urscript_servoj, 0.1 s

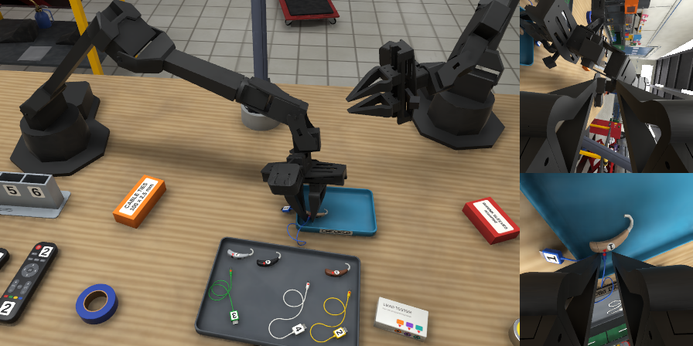R joints 68 46 60 -21 61 103, 337 59 20, 37 10 -92, 39 88 26, 13. L joints 42 -19 145 115 41 136, 243 139 209, 17 -96 -22, -1 -22 97, 22. Camera 826 -71 633, -71 6 -71, 9 100 -1
servoj([1.1946, 0.8098, 1.0448, -0.3609, 1.0690, 1.7922]) # right
rq_move(206) # right
servoj([0.7384, -0.3317, 2.5333, 2.0077, 0.7176, 2.3727]) # left
rq_move(169) # left

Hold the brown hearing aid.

servoj([0.7104, -0.3174, 2.5339, 1.9962, 0.7488, 2.3602]) # left
